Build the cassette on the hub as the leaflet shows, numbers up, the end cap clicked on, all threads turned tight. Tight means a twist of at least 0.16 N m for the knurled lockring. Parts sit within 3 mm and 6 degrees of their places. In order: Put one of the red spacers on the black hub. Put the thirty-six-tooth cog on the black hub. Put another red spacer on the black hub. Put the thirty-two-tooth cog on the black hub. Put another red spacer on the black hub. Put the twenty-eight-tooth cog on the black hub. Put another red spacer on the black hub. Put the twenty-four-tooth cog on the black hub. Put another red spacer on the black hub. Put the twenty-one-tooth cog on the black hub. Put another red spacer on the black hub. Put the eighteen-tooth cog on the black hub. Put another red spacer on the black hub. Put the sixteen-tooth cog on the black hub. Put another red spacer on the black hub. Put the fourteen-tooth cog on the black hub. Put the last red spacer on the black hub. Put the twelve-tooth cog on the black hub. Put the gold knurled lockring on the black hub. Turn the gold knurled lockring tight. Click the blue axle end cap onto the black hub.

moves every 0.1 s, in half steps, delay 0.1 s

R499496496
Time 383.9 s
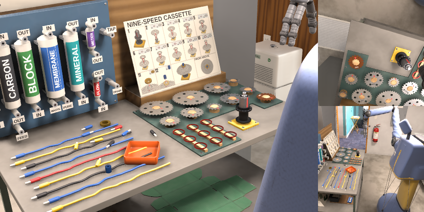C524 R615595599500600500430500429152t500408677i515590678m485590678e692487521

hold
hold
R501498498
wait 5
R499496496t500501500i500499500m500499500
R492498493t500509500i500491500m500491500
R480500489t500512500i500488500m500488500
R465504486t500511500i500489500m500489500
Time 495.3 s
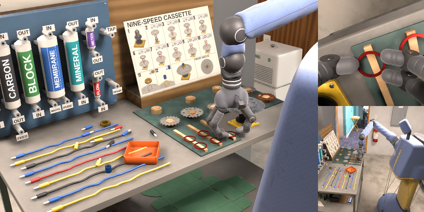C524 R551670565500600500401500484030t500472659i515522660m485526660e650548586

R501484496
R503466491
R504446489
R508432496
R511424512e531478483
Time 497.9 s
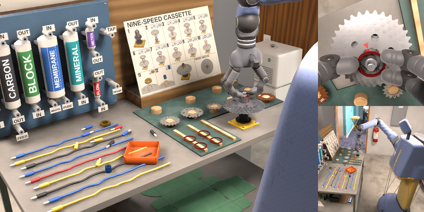C524 R568646591500600500401500484030t500472659i515522660m485526660e673544576

R499504497
R499504497
R501504498
R501506496
R501508496
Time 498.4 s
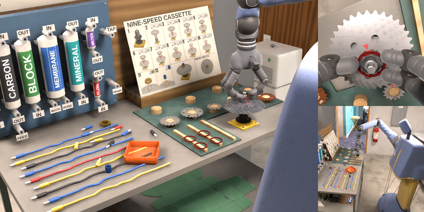C524 R568647591500600500401500484030t500472659i515522660m485526660e673545576

R499508497
R499508497
R499508496
R501508496
R501506498
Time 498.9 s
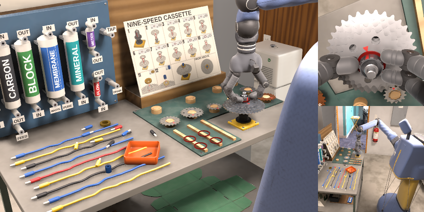C524 R568650591500600500401500484030t500472659i515522660m485526660e672546576

hold
hold
R499498496
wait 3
Rt500502499i500499499m500499499
Rt500501500i500499500m500499500
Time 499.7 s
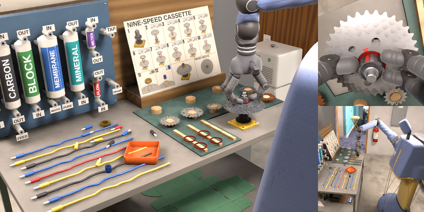C524 R568652591500600500401500484030t500472659i515522660m485526660e673547577

Rt500498500i500501500m500501500
Rt500497500i500503500m500503500
Rt500495500i500505500m500505500
Rt500494500i500509500m500507500
Rt500495500m500506500
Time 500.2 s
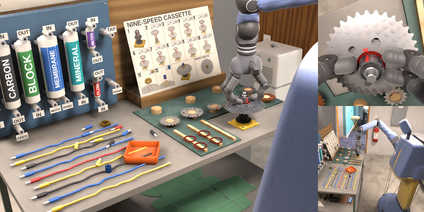C524 R568652591500600500401500484036t500469659i515525660m485529660e673547577

Rt500496500i500506500m500505500
Rm500502500
Rt500499502i500501500m500499500
Rt500502501i500498500m500497500
Rt500504500i500496499m500495499
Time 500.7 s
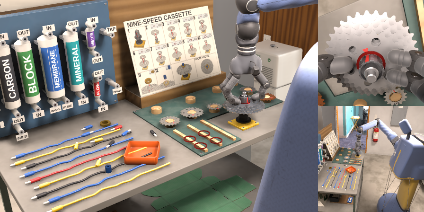C524 R568652591500600500401500484046t500464659i515531660m485533659e673547577

Rt500504499
R499490497t500503500i500499501m500498501
R499470497t500497509i500506509m500505509
R494450500t500488516i500510514m500509514e500480494
R484434503t500485516i500512514m500511514
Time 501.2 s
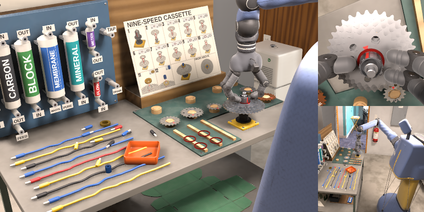C524 R568648591500600500401500484043t500466663i515532664m485532664e673546576

R465432511
R436444523t500494504i500508506m500508506
R412468530t500495502i500506504m500506504e410446517
R402496535t500499500e398456521
R402518535500498500500t500501499e398474523
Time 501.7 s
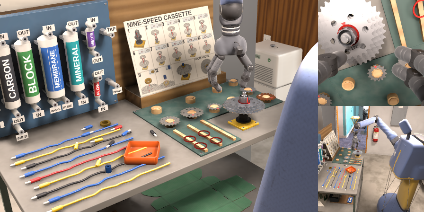C524 R553636597500600500401500484073t500450678i515546678m485546678e660534578

R407534534e401492524
R412542532e406504524
R417546529e413512522
R431548524e427518518
R448544519
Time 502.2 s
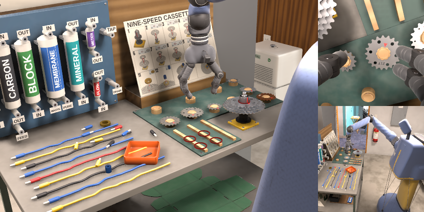C524 R529646607501600499401501483072t500452677i515547678m485547678e632529583

R465538512
R482528504
R492518499
R496506499
hold
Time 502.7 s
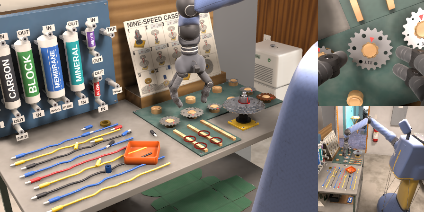C524 R522655609500600500401500483072t500452677i515547678m485547678e622533586

hold
hold
R503508497
R505520497
R505530497e503532511
R503532497e503544516
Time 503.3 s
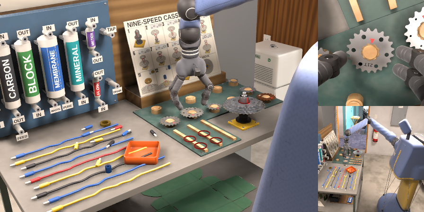C524 R522658609500600500401500483072t500452677i515547678m485547678e622535587

R501528496e502540513
R501518496
hold
hold
hold
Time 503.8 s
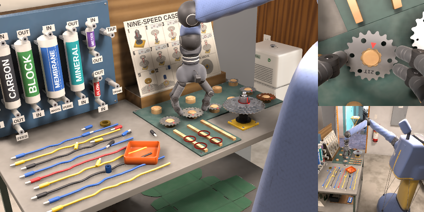C524 R523663609500600500401500483072t500452677i515547678m485547678e623541589

R499500497
Rt500512500i500491500m500491500
Ri500489499m500490500
Ri500488499
Rt500503500i500488498m500496500
Ri500489498m501500500
Ri500489498m500502500
Rt500502500i500489498m500503501
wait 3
Rt500506499i500498500m500491500
Rt500508498m500490499
Rt500511497m500489499
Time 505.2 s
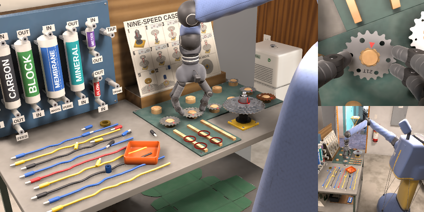C524 R522663609500600500401500483060t500459677i515541678m485541679e623541589

Rt500514497m500488498
Rt500516497m500491499
Rt500516497
hold
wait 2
R499492497
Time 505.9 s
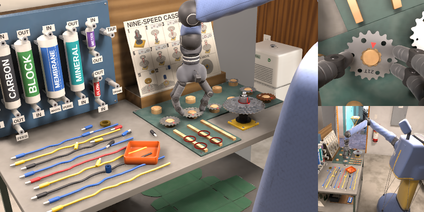C524 R523663609500600500401500483059t500461677i515543679m485543679e623541589

R501478496
R504460495
R511444493500496500500i500495499
R525434487500488500500e529474489
R540428482500482500500m500493499e543472485
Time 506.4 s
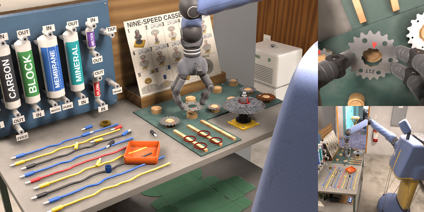C524 R524655609500600500402500481059t500463677i515544679m485544679e626539588

R558428477501478498500e563476483
R571434471501476498500m500492499e573486482
R582444468499474497500t500511497i500495499e584496481
R588452464498472499500e589506479
R592462463498472499500e594512476
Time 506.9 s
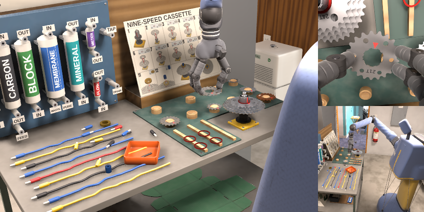C524 R541639602499600501408500460059t500464676i515546679m485546679e644533582

R593470461499472497500
R590482464499476497500e582522476
R580494468499480497500e576514473
R559512473499486497500e557516481
R540524482499490497500e534524492
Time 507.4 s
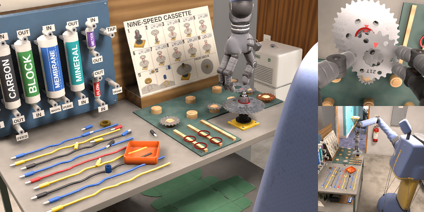C524 R564634594499600500419499441059t500464676i515546679m485546679e668537575

R520528490e515522501
R508522494e506514502
R501512496
R499506497
hold
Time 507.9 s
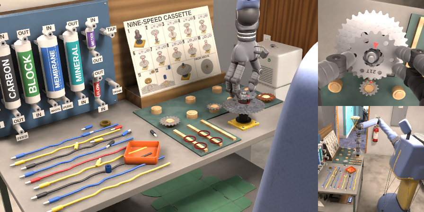C524 R568640592500600500421500439059t500464676i515546679m485546679e673540574

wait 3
R503496499
hold
R504498499
R503500499
R501502498
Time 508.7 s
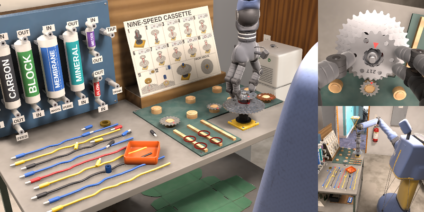C524 R568641592500600500421500439059t500464676i515546679m485546679e673541574

R499502497
R499502497
R501504496
R501506496
R501506498
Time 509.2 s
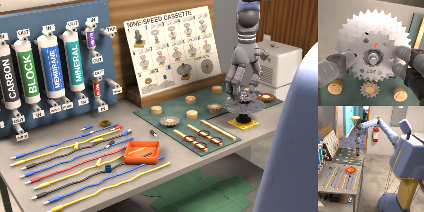C524 R568642593500600500421500439059t500464676i515546679m485546679e673542575

R499506497
R499506496
R501506496
R501506498
R499506497
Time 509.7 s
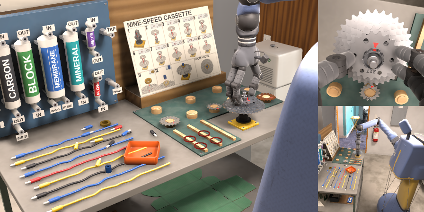C524 R568645593500600500421500439059t500464676i515546679m485546679e673543575

R499504496
hold
hold
Rt500488500i500510500m500510500
Rt500486501i500512500m500512500
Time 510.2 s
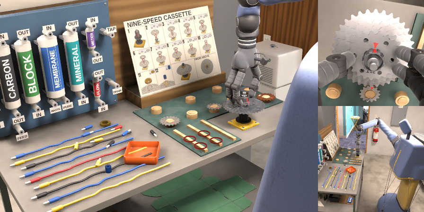C524 R568646593500600500421500439059t500464676i515546679m485546679e673544575

Rt500484501
R501498498t500485501m500512500
Rt500496500i500500499m500502500
Rt500501499i500498499m500498499
hold
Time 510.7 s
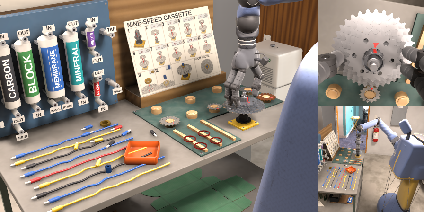C524 R569646593500600500421500439090t500446677i515557679m485560679e673544575

Rt500503500m500496499
hold
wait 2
R499488497
R499478497
R499466497
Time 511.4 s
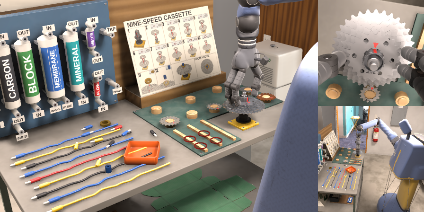C524 R568646593500600500421500439082t500450677i515555678m485555678e673543575

R501460496e504488493
R499470497
hold
hold
R501498498
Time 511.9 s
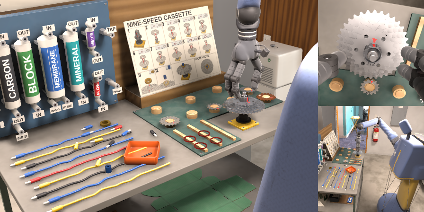C524 R568639593500600500421500439082t500450677i515555678m485555678e673541574

R501494496t500504497i500495500m500496500
R499480496t500509490i500488494m500488495
R492464491t500512484i500488494m500488494e496478494
R473462480t500511485i500487488m500488489e478462497
R451470469t500508490i500487486m500488485e458460505
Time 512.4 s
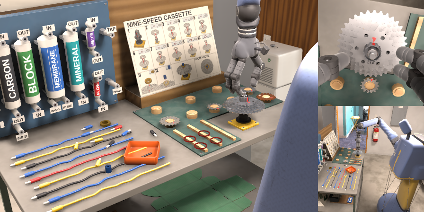C524 R568636592500600500421500439063t500459668i515544674m485545675e673538574

R432492458500502500500t500505497i500494494m500493493e439464513
R421514453500504500500t500501505i500500502m500499502e427470518
R418532450500504500500t500493507i500500497m500499497e417478521
R420542448499504502500t500496500i500498495e419488522
R424548450499504502500t500500495e420500524
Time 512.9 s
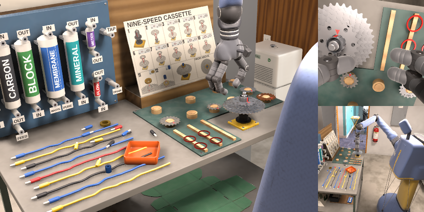C524 R550636582501600500419501441048t500465663i515536666m485536666e655527577

R429556453499504502500t500504495i500497499m500498498e422508525
R437562460499504502500t500502499i500498499m500497499e427514522
R447564468499504504500t500506499i500493498m500493498
R466558476t500499501i500499500m500499500e465544524
R480550485501502503500t500507497i500495499m500495499e482560528
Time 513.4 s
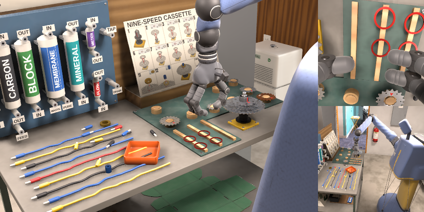C524 R532652572501600500417501444042t500466660i515531659m485530660e632527582

R490538491501502503500t500499499i500502501m500503501e496546520
R497526495i500502501m500502501e501528511
R499510497
hold
hold
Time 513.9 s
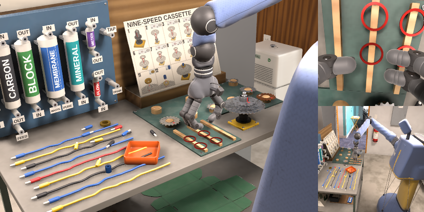C524 R529661570500600500417500445040t500468658i515530660m485530660e628535586

hold
R501508498
R501520496
R501530496
R499534497e500536513
R499528497e504544514
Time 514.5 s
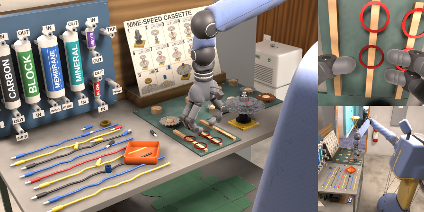C524 R529665570500600500417500445041t500467658i515531660m485531660e627538587

R501518498e507538511
R501506498e506524506
Re505514504
R499496496
hold
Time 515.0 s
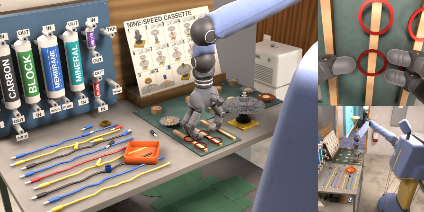C524 R530670570500600500417500445041t500467658i515531660m485531660e627545589

Rt500505501i500496500m500496500
Rt500508501i500493500m500493500
Rt500503499i500498499m500498499
Rt500499500i500497500m500497500
Rm500499499
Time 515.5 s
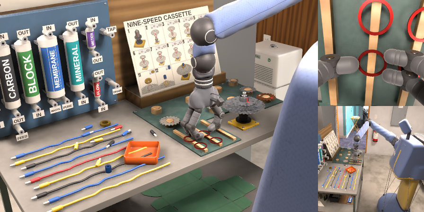C524 R529670570500600500417500445032t500472659i515526660m485527660e627545589

Rt500501499i500497499m500497499
hold
Rt500503499i500498499m500497499
Ri500498500
hold
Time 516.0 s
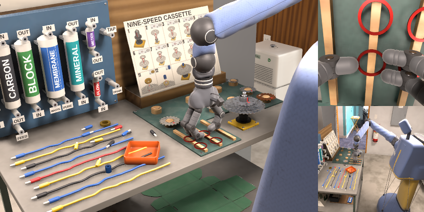C524 R529670570500600500417500445031t500471658i515524659m485525659e627545589

hold
Rt500503500m500497500
Rt500503499
Ri500498499
R501488498
R501476498
R503460499
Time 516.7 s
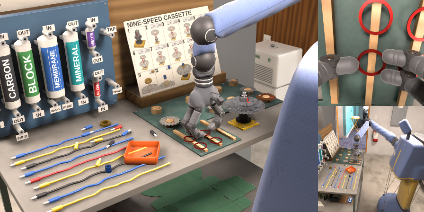C524 R530669570500600500417500445030t500472658i515524660m485525660e628544589

R506450500e524478491
R518438508e536476487
R530428516e551480485
R546426526e568490485
R559430532e578494481
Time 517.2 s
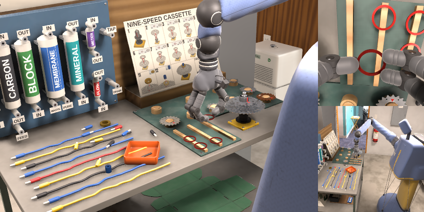C524 R534654573499600500417500445030t500472658i515524660m485525660e636539586

R569438540e585502479
R574446543e585512479
R580458545e587522480
R582466546e582520476
R579480543e572510473
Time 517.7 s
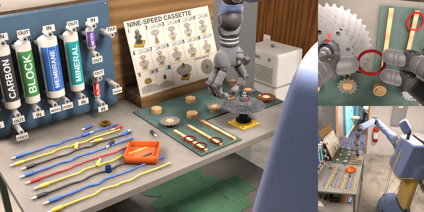C524 R554641584499600500417499445030t500472658i515524660m485525660e659540581

R570494538e561504474
R550512527e543510485
R530528516e525518496
R513532506
R504524501
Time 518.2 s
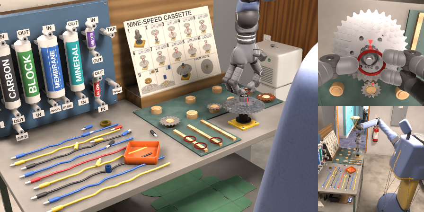C524 R568643592500600500417499445030t500472658i515524660m485525660e673543575

hold
hold
hold
hold
R499498497
R499500497
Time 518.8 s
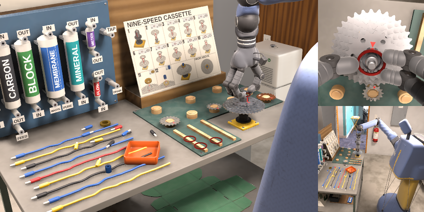C524 R568646592500600500417500445030t500472658i515524660m485525660e673544576

R499504496
R501504496
R501504496
R501504498
R499506497
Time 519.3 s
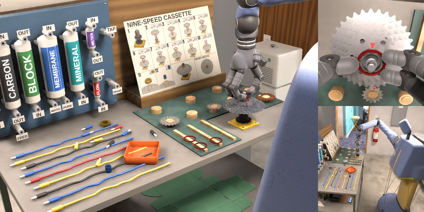C524 R568647592500600500417500445030t500472658i515524660m485525660e673545576

R499508497
R501508496
R501508496
R501506498
R499504497
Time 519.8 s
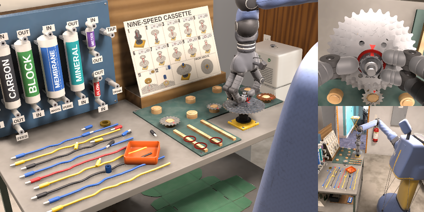C524 R568650592500600500417500445030t500472658i515524660m485525660e672546577

hold
hold
hold
Rt500501500i500499500m500499500
Rt500499500i500499500m500499500
Rt500498500i500502500m500502500
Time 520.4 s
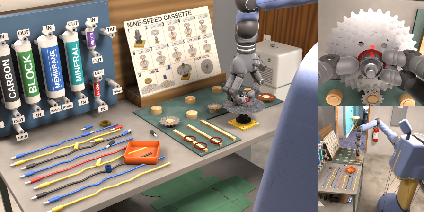C524 R568651592500600500417500445030t500472658i515524660m485524660e672547577

Rt500497500i500503500m500503500
Rt500496500i500505500m500505500
Rt500495500i500506500m500506500
Rt500497500i500505500m500505500
Rm500505500
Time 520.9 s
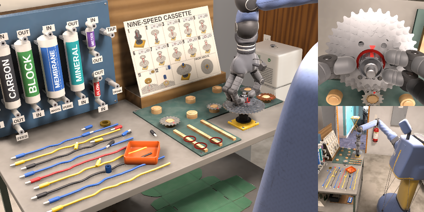C524 R568651592500600500417500445038t500468658i515528660m485528660e672547577

hold
Rt500499501i500499500m500499500
Rt500501501i500498500m500497500
Rt500503500i500496499m500495499
Rt500504499i500497499
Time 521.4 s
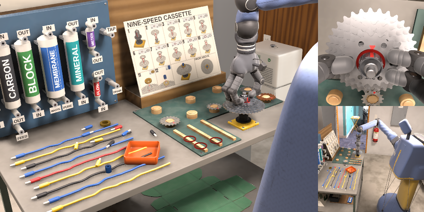C524 R568651592500600500417500445042t500466659i515530660m485531660e672547577

R501490498t500502501i500499501m500499501
R499472497t500496510i500504507m500504507
R492452497t500487517i500514516m500513516e502480494
R482438496t500485515i500516516m500516516
R461438498i500512511m500512511
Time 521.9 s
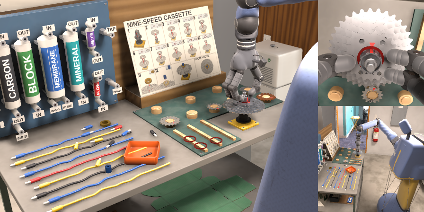C524 R567646592500600500417500445047t500464668i515533666m485533666e672544576

R435446500t500494503i500507505m500507505
R414462499t500496502
R403480500t500500499i500501501e408452516
R399498498t500500499e402460516
R399510498e404476517
